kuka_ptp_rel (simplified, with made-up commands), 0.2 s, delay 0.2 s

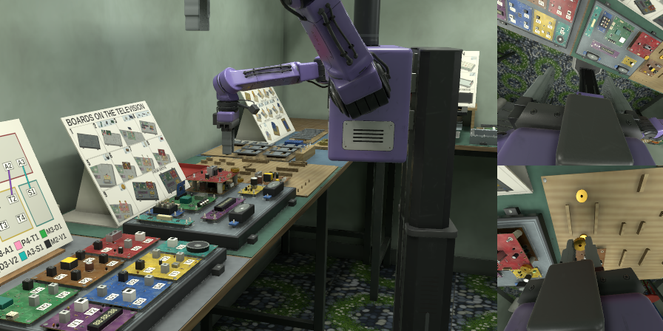R joints 87 83 86 112 -62 -100 65, 437 -396 911, 0 0 -100, -9 -100 0, 21. L joints 153 41 66 93 10 -139 102, 407 195 1287, 0 0 -100, 0 -100 0, 94. Torso joints 749. Base. Camera 133 1513 1275, 12 -97 -21, -99 -13 1

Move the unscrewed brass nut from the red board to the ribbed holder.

R: PTP_REL {A1 -6.14, A2 -1.27, A3 2.37, A4 -1.62, A5 -3.58, A6 4.25, A7 -1.53}
R: GRIP(0.2)
L: PTP_REL {A1 0.08, A2 0.01, A3 -0.02, A4 0.02, A5 0.08, A6 -0.04, A7 0.04}
